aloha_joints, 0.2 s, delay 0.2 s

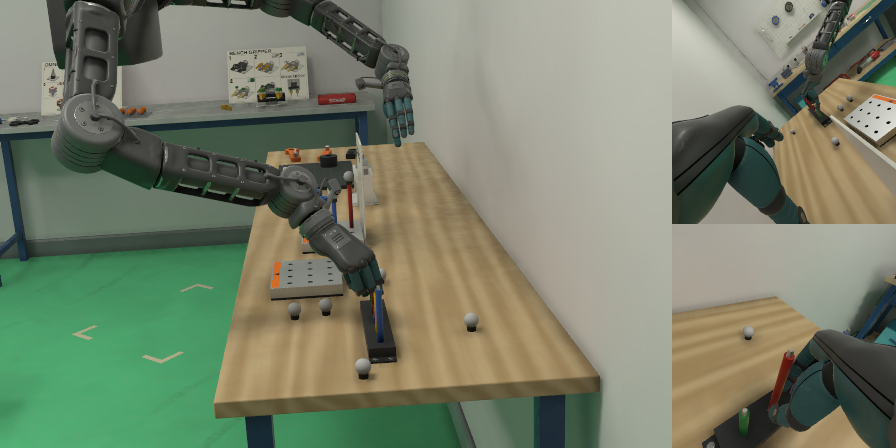R joints -7 48 -22 96 0 -51 106, 476 -431 61, 29 19 -94, 54 -84 -1, 10, tips 15 29 125, 15 64 125, 6 44 75, -10 40 66. L joints 86 30 -120 69 -7 43 71, 583 61 243, 7 -35 -93, 7 94 -34, 96, tips 15 12 123, 21 -106 124, 4 -106 125, -13 -107 122. Torso joints 552. Camera 398 -1871 585, 2 96 -27, 100 -3 -6
[1.502, 0.524, -2.101, 1.211, -0.119, 0.747, 1.242, 1.00, 0.015, 0.012, 0.123, 0.021, -0.106, 0.124, 0.004, -0.106, 0.125, -0.013, -0.107, 0.122, -0.130, 0.832, -0.384, 1.667, -0.004, -0.890, 1.842, 0.10, 0.015, 0.029, 0.125, 0.015, 0.064, 0.125, 0.006, 0.044, 0.075, -0.010, 0.040, 0.066, 0.552]

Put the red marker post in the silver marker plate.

[1.501, 0.524, -2.101, 1.210, -0.118, 0.748, 1.241, 1.00, 0.015, 0.012, 0.123, 0.021, -0.106, 0.124, 0.004, -0.106, 0.125, -0.013, -0.107, 0.122, -0.107, 0.803, -0.404, 1.624, -0.025, -0.872, 1.845, 0.10, 0.015, 0.029, 0.125, 0.015, 0.064, 0.125, 0.006, 0.044, 0.075, -0.010, 0.040, 0.067, 0.552]
